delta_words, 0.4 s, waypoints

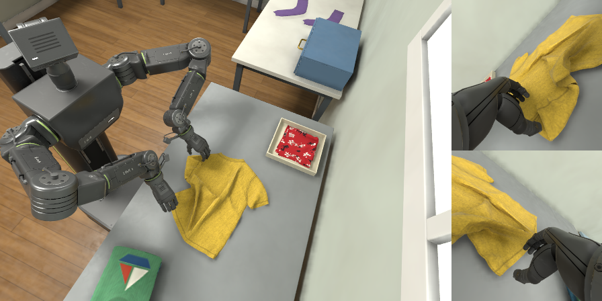R -120 939 363, 1 100 -1, 67 -2 -74, 40, tips 13 13 104, 18 66 105, 4 65 105, -10 66 102, -23 68 92. L -28 937 564, 3 100 -1, -90 2 43, 51, tips 12 -8 105, 18 -71 105, 3 -71 105, -11 -72 103, -23 -74 92. Base. Camera 1797, 8 84 54, 99 -10 0

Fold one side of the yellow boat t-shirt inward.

R right 15 down 13 away 16 cw 2 close 1t500500500i500500500m500500500r500500500 L left 17 down 12 near 18 ccw 5 open 1t500501500i500499500m500499500r500499500l500501500 B500500500
